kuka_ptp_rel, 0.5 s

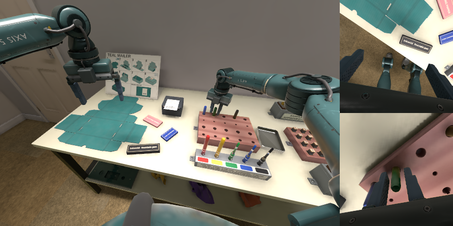R joints 91 37 -109 51 -78 77 -120, 598 -362 75, 0 0 -100, -74 -67 0, 28. L joints 108 30 -92 83 -75 99 -126, 506 139 281, 0 0 -100, 0 -100 0, 110. Torso joints 335. Base. Camera 113 -16 513, 76 -14 -64, -19 -98 0

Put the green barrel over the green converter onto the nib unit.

R: PTP_REL {A1 -0.11, A2 -0.09, A3 0.03, A4 -0.10, A5 -0.02, A6 -0.05, A7 -0.52}
R: GRIP(0.0)
